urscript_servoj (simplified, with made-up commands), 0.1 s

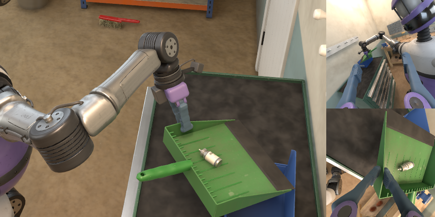R joints 7 116 4 111 -83 93 34, 378 -535 193, 10 -36 -93, -26 -91 33, 3. L joints 70 25 -15 101 -46 83 -30, 362 112 409, -40 -92 -7, -91 40 -13, 100. Torso joints 243. Camera -243 -1206 1106, 46 56 -69, 78 -62 2
right: servoj([0.1276, 2.0310, 0.0780, 1.9363, -1.4536, 1.6264, 0.5923])
right: rq_move(247)
left: servoj([1.2210, 0.4402, -0.2654, 1.7545, -0.7946, 1.4563, -0.5187])
left: rq_move(0)
set_torso([0.243])

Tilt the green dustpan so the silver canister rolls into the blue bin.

right: servoj([0.2642, 2.0167, -0.0539, 1.9103, -1.4701, 1.7194, 0.6501])
right: rq_move(255)
left: servoj([1.2212, 0.4412, -0.2645, 1.7546, -0.7940, 1.4567, -0.5183])
